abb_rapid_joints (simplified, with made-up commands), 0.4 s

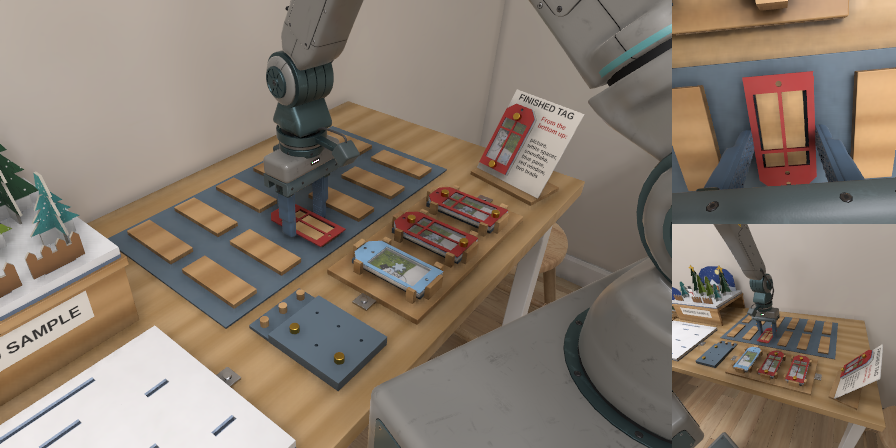R joints -8 48 1 103 -2 29 -9, 563 78 18, 0 0 -100, -34 94 0, 56. Torso joints 560. Base. Camera -57 378 496, 71 -40 -58, -49 -87 1
MoveAbsJ [-8.0,48.3,1.1,103.2,-1.8,28.6,-9.4], v10, fine, tool0;
g_MoveTo 56.3;
Set_torso [560.4];
Set_base [0.0,0.0,0.0];

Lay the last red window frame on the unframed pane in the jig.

MoveAbsJ [-8.0,47.3,1.2,103.3,-1.8,29.4,-9.4], v20, fine, tool0;
g_MoveTo 53.5;
Set_base [-0.2,0.0,0.0];
